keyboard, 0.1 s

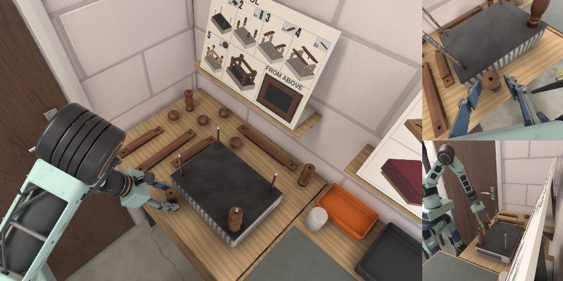R -141 848 432, 57 79 22, 36 0 -93, 62. Base. Camera 924, 0 79 62, 100 1 0

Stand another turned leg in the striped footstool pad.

> d1 f6 w1
